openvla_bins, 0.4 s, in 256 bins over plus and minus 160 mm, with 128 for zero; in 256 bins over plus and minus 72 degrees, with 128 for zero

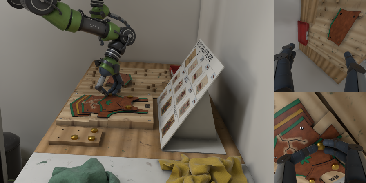R -111 15 1270, -5 94 35, 65 -23 72, 12, tips 0 -14 129, 12 14 131, -12 15 131. L -108 -273 1524, 54 75 38, -82 57 5, 126, tips 0 75 145, 12 -74 147, -12 -74 147. Base. Camera 453, 4 -94 -33

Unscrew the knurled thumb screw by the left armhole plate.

129 128 127 132 48 100 0 128 128 128 128 128 128 128 128 128 128 128 128 128 128 128 255 128 128 128 128 128 128 128 128 128 128 128 128
